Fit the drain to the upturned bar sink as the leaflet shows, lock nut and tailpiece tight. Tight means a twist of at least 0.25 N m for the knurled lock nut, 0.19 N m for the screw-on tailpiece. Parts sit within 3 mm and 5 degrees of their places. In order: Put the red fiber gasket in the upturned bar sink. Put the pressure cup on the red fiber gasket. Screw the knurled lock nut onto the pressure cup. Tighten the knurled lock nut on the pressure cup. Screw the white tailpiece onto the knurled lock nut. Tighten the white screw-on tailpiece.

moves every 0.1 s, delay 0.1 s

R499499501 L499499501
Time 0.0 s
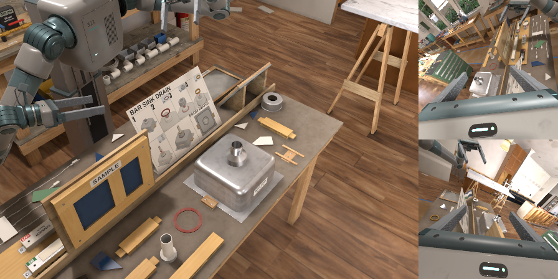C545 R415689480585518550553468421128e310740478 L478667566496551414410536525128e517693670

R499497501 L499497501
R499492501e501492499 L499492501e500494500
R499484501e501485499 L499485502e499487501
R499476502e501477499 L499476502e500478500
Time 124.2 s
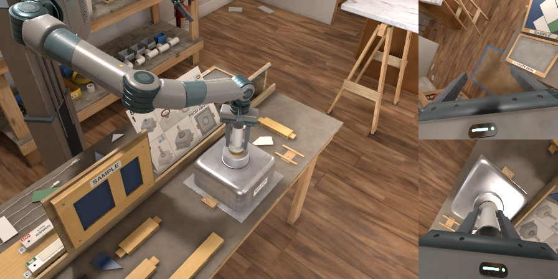C545 R531749491500600500402500522056e456659457 L485711698549582530497536407128e392641737

hold
hold
R497499498500503501534
hold
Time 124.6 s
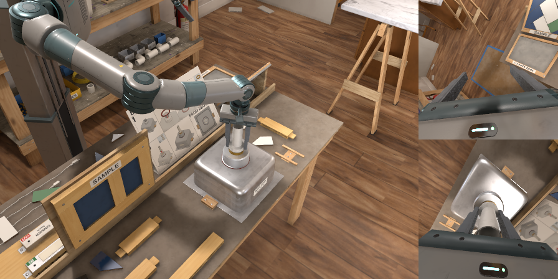C545 R531749491500600500403500522056e455659456 L485711698549582530497536407128e392641737

hold
hold
R500494500
R499485500
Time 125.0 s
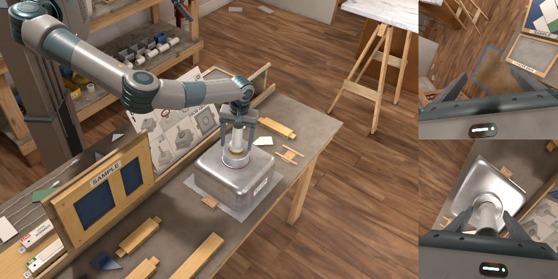C545 R531748490499600500403499525090e455659456 L485711698549582530497536407128e392641737

R499472499
R498461499
R498452499
R498446499
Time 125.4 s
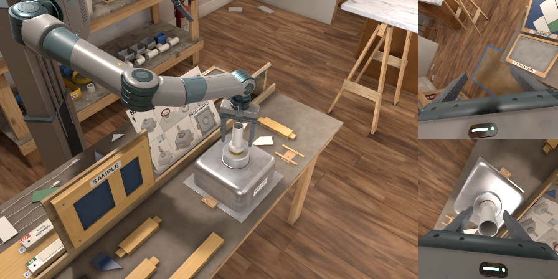C545 R531741490499600500403499525090e455656455 L485711698549582530497536407128e392641737

R498442498500500498500
R496441496500500496500
R490444495500500492500
R482448493500500488500
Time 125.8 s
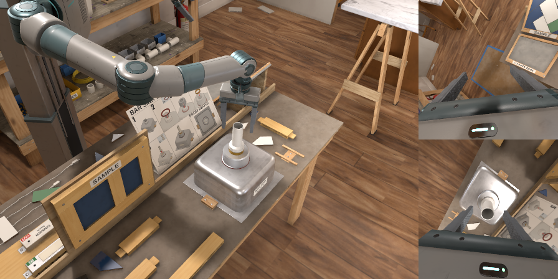C545 R531723490502600500403501525090e454647451 L485711698549582530497536407128e392641737

R473455493501500484500
R464464494501500480500
R457476497501500479500
R453488501501500479500
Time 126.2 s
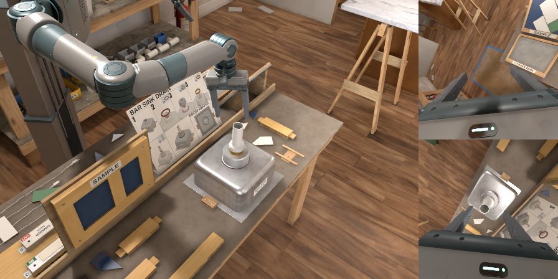C545 R524708488518598500405518525090e443640436 L485711698549582529497536407128e392641737

R454497504501500481500
R459503506502499483500
R469504505502499488500e472506481
R482503503501499493500
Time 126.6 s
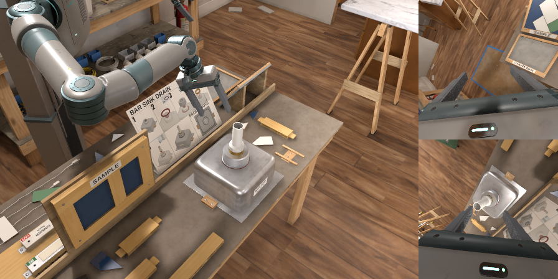C545 R509705489541591500412540525090e427642423 L485711698549582530497536407128e392641737

hold
hold
R498500500
hold
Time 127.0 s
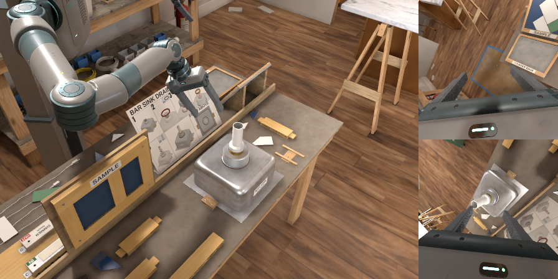C545 R505706490547588501414545525090e423643420 L485711698549582530497536407128e392642737

hold
hold
hold
hold
